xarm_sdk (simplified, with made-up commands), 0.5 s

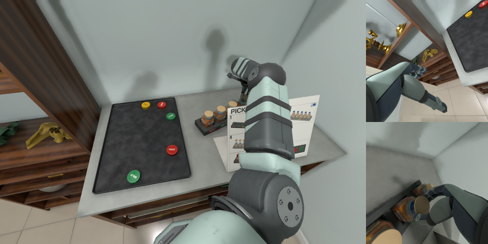R 390 -728 130, -6 7 -100, -8 -99 -6, 41, tips 13 12 105, 20 66 105, 5 65 105, -8 35 48. L 380 227 321, 0 0 -100, -100 0 0, 81, tips 13 10 103, 18 -89 104, 3 -89 105, -11 -90 102. Base. Head -39 49. Camera 115 -51 639, 51 -41 -75, -63 -78 0
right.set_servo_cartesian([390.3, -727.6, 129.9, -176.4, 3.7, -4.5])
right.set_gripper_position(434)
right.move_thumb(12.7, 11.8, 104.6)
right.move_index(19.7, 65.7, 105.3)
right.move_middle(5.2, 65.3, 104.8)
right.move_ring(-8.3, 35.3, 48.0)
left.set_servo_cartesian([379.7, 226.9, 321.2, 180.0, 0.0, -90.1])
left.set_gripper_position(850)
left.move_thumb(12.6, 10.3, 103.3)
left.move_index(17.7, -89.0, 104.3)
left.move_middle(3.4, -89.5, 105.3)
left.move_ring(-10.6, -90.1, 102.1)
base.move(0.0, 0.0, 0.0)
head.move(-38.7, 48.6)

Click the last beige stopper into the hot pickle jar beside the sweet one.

right.set_servo_cartesian([389.8, -726.8, 127.8, -176.4, 3.6, -4.5])
right.set_gripper_position(281)
right.move_thumb(12.9, 19.5, 103.8)
right.move_index(19.2, 61.9, 105.0)
right.move_middle(5.2, 62.2, 104.9)
right.move_ring(-8.3, 35.3, 47.9)
left.set_servo_cartesian([379.2, 227.2, 321.4, 180.0, 0.0, -90.1])
base.move(-0.1, -0.1, 0.0)
head.move(-38.6, 48.6)
